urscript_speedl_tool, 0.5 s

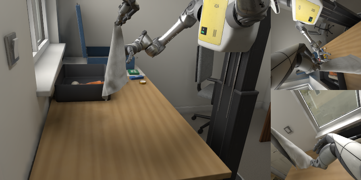R -49 271 1107, -1 43 -90, -100 0 1, 30, tips 15 27 135, 25 73 135, 7 73 136, -11 44 71. L -58 69 934, -48 77 43, -67 1 -75, 0, tips 17 -43 135, 21 -54 135, 7 -48 134, -11 -46 60. Base. Camera 551, 2 36 93, 100 -5 0

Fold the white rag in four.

speedl(in_tool([-0.002, -0.086, 0.064, -0.29, 0.02, 0.14]), a=5) # right
rq_move(185) # right
set_thumb([0.000, 0.000, 0.000]) # right
set_index([0.000, -0.002, 0.000]) # right
set_middle([0.000, 0.000, 0.000]) # right
set_ring([0.000, 0.000, 0.000]) # right
speedl(in_tool([0.000, -0.001, 0.000, 0.00, 0.00, 0.00]), a=5) # left
rq_move(255) # left
set_thumb([0.000, 0.000, 0.000]) # left
set_index([0.000, 0.000, 0.000]) # left
set_middle([0.000, 0.000, 0.000]) # left
set_ring([0.000, 0.000, 0.000]) # left
set_base([0.000, 0.000, 0.000])
